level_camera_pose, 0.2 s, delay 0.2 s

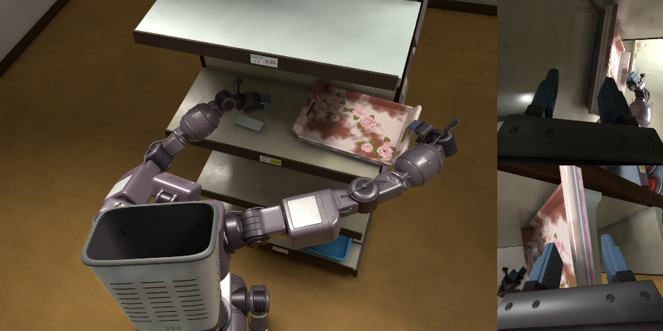R 495 1385 1068, -24 52 82, 61 74 -29, 52. L -83 1374 1253, 84 46 29, 53 -81 -26, 52. Camera 2459, -9 82 56, 99 11 0
R624846517476552582561574471052 L479844563584546529553419474052

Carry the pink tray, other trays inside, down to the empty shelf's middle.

R622850523476552582561574471052 L479843563
